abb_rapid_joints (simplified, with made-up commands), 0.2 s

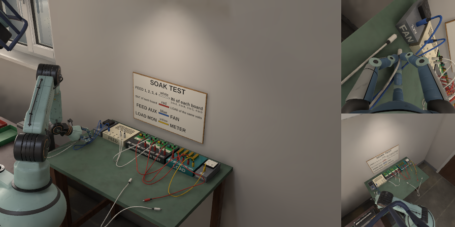R joints -39 44 118 57 -50 45, 485 239 27, 78 -12 -61, 16 -91 39, 2, tips 0 -7 146, 11 6 147, -7 3 146. Torso joints 262. Base. Camera -757 -1201 1131, 74 51 -45, 58 -81 3
MoveAbsJ [-39.0,44.1,118.3,56.8,-49.8,45.0], v10, fine, tool0;
g_MoveTo 2.3;
Set_thumb [0.0,-7.1,146.0];
Set_index [11.2,6.0,147.4];
Set_middle [-6.7,3.5,145.9];
Set_torso [261.6];
Set_base [0.0,0.0,0.0];

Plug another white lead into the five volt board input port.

MoveAbsJ [-39.0,43.8,118.4,56.9,-49.7,44.9], v20, fine, tool0;
g_MoveTo 0.5;
Set_thumb [0.0,-5.1,145.0];
Set_index [0.2,1.0,143.4];
Set_middle [-3.7,2.5,144.9];
